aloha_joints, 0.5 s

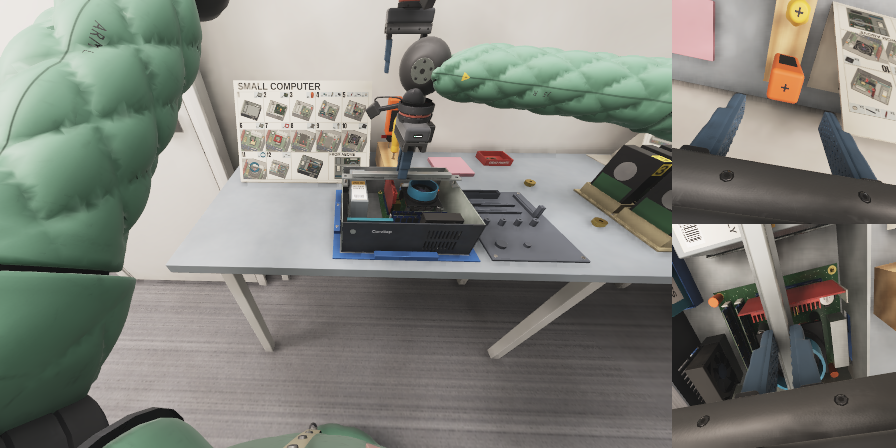R joints 106 39 -90 116 -75 93 -19, 653 -73 125, 0 0 -100, 99 12 0, 13. L joints 123 6 -114 56 127 -93 50, 924 -57 299, 0 0 -100, -11 99 0, 70. Torso joints 448. Base. Camera 146 10 394, 74 11 -67, 15 -99 0
[2.148, 0.113, -1.983, 0.979, 2.219, -1.629, 0.879, 0.63, 1.847, 0.673, -1.569, 2.018, -1.309, 1.629, -0.335, 0.12, 0.448, 0.000, 0.000, 0.000]

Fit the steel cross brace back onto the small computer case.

[2.148, 0.112, -1.983, 0.979, 2.219, -1.629, 0.879, 0.63, 1.833, 0.672, -1.579, 2.025, -1.328, 1.623, -0.330, 0.00, 0.448, 0.000, 0.000, -0.001]
